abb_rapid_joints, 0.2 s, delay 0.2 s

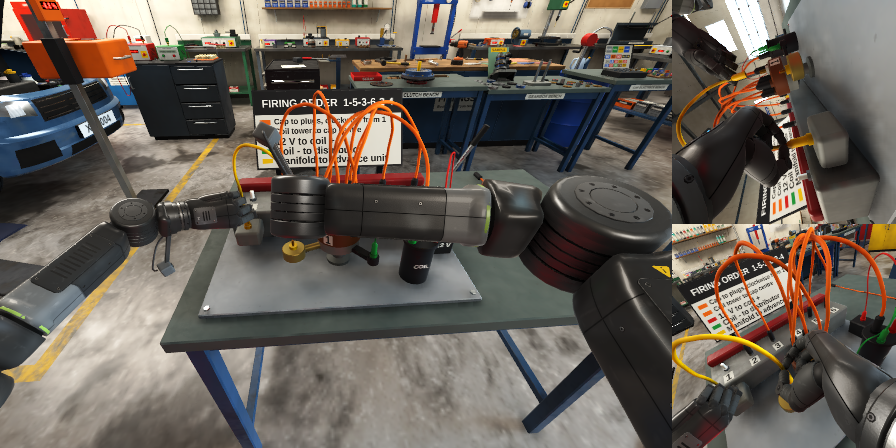R joints 105 9 -92 93 39 -84 151, 605 81 206, 55 54 -64, 70 -71 -1, 0, tips 17 39 106, 19 54 109, 7 45 62, -10 44 55, -23 42 50. L joints 67 44 -52 69 129 -42 -136, 700 214 127, 89 -28 -35, 24 96 -15, 0, tips 17 -40 106, 19 -54 108, 6 -46 62, -10 -43 56, -22 -42 50. Torso joints 219. Base. Head 0 30. Camera 138 0 501, 81 0 -59, 0 -100 0
T_ROB_R: MoveAbsJ [104.7,9.3,-91.6,92.8,39.1,-83.7,150.9], vmax, fine, tool0;
T_ROB_R: g_MoveTo 0.0;
T_ROB_R: Set_thumb [16.6,38.5,106.3];
T_ROB_R: Set_index [18.8,54.5,109.0];
T_ROB_R: Set_middle [6.7,45.2,62.1];
T_ROB_R: Set_ring [-10.1,43.8,55.4];
T_ROB_R: Set_little [-22.6,42.4,50.5];
T_ROB_L: MoveAbsJ [67.4,43.7,-52.1,68.8,129.1,-42.3,-136.4], vmax, fine, tool0;
T_ROB_L: g_MoveTo 0.0;
T_ROB_L: Set_thumb [16.9,-39.9,106.5];
T_ROB_L: Set_index [18.8,-53.9,108.3];
T_ROB_L: Set_middle [6.4,-45.7,62.5];
T_ROB_L: Set_ring [-10.0,-43.1,55.6];
T_ROB_L: Set_little [-22.0,-42.0,50.3];
Set_torso [218.8];
Set_base [0.0,0.0,0.0];
Set_head [-0.1,30.0];

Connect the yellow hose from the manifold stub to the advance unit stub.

T_ROB_R: MoveAbsJ [104.9,9.2,-91.5,92.7,39.2,-83.7,150.7], vmax, fine, tool0;
T_ROB_R: Set_thumb [19.5,52.0,99.1];
T_ROB_R: Set_index [21.6,40.5,99.8];
T_ROB_R: Set_middle [6.6,45.3,61.5];
T_ROB_R: Set_ring [-10.2,43.7,54.8];
T_ROB_R: Set_little [-22.3,42.4,50.6];
T_ROB_L: MoveAbsJ [66.7,43.4,-52.0,68.3,129.0,-42.8,-137.0], vmax, fine, tool0;
T_ROB_L: Set_thumb [21.3,-62.4,89.0];
T_ROB_L: Set_index [24.4,-31.6,90.3];
T_ROB_L: Set_middle [6.4,-44.7,64.0];
T_ROB_L: Set_ring [-10.1,-42.7,56.6];
T_ROB_L: Set_little [-22.0,-42.0,51.3];
Set_torso [217.7];
Set_head [-0.2,30.1];
